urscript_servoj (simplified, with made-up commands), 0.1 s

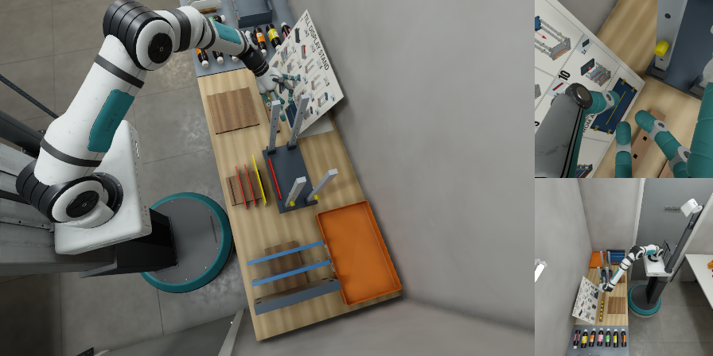R joints -39 59 77 -55 54 -74, 671 281 177, 47 -47 -75, -71 30 -64, 27, tips 0 -22 146, 112 -36 129, 13 17 147, -13 17 147, -110 -36 132. Torso joints 838. Base. Camera 423 -254 1026, 11 29 -95, 96 -27 3
servoj([-0.6787, 1.0327, 1.3474, -0.9637, 0.9366, -1.2970])
rq_move(212)
set_thumb([0.000, -0.022, 0.146])
set_index([0.112, -0.036, 0.129])
set_middle([0.013, 0.017, 0.147])
set_ring([-0.013, 0.017, 0.147])
set_little([-0.110, -0.036, 0.132])
set_torso([0.838])
set_base([0.000, 0.000, 0.0000])

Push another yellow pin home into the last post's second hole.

servoj([-0.6383, 0.9936, 1.3507, -0.7276, 0.7940, -1.4269])
rq_move(211)
set_thumb([0.000, -0.021, 0.146])
set_index([0.112, -0.037, 0.130])
set_little([-0.114, -0.037, 0.128])
set_base([0.000, 0.000, -0.0004])
